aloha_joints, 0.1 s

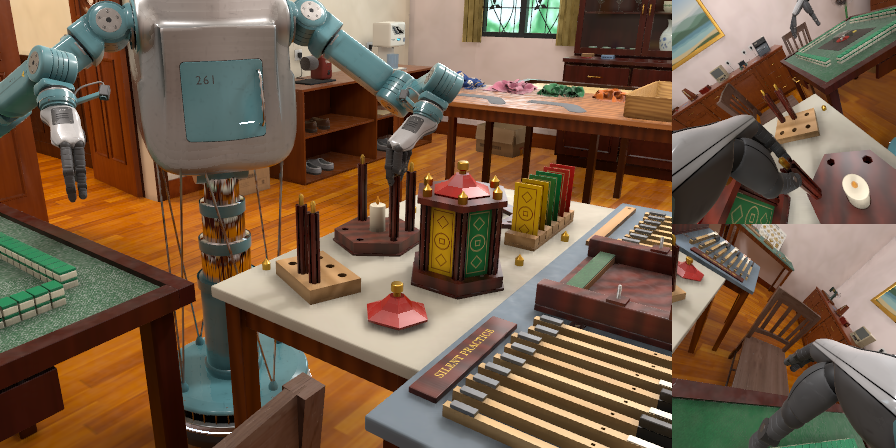R joints 25 55 -13 119 45 -83 31, 474 -346 230, 0 0 -100, 100 0 0, 96, tips 15 -12 123, 21 106 124, 4 106 125. L joints 40 42 -22 85 80 -85 -36, 490 280 175, -18 -10 -98, -56 83 2, 9, tips 15 -28 125, 15 -61 126, 7 -44 63. Torso joints 359. Base. Camera 1648 -318 544, -87 35 -34, 37 93 -1
[0.707, 0.727, -0.377, 1.477, 1.392, -1.489, -0.631, 0.10, 0.015, -0.028, 0.125, 0.015, -0.061, 0.126, 0.007, -0.044, 0.063, 0.444, 0.957, -0.218, 2.078, 0.787, -1.446, 0.535, 1.00, 0.015, -0.012, 0.123, 0.021, 0.106, 0.124, 0.004, 0.106, 0.125, 0.359, 0.000, 0.000, 0.000]

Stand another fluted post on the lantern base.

[0.694, 0.721, -0.380, 1.464, 1.386, -1.474, -0.649, 0.00, 0.016, -0.035, 0.123, 0.017, -0.054, 0.124, 0.007, -0.045, 0.063, 0.444, 0.957, -0.218, 2.078, 0.787, -1.446, 0.535, 1.00, 0.015, -0.012, 0.123, 0.021, 0.106, 0.124, 0.004, 0.106, 0.125, 0.359, 0.000, 0.000, 0.000]
